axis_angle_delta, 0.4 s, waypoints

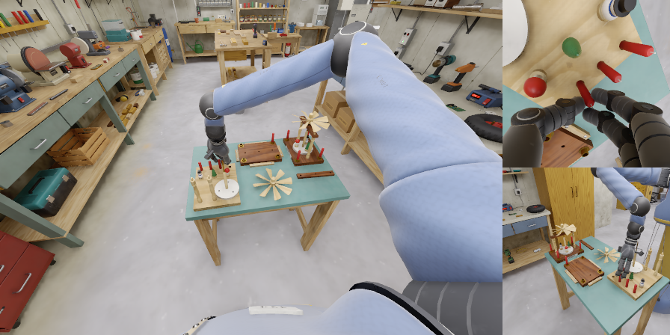R 817 15 80, 35 2 -94, 68 68 27, 1, tips 0 -12 176, 15 16 178, -15 5 176. Base. Camera 137 -19 698, 69 -13 -71, -19 -98 0

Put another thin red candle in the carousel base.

position: 0.2 -1.8 3.2; gripper: 0.0; thumb: 0.0 0.6 -0.2; index: 0.0 -0.7 -0.3; middle: 0.0 -0.1 0.0
base: 0.0 0.0 0.0
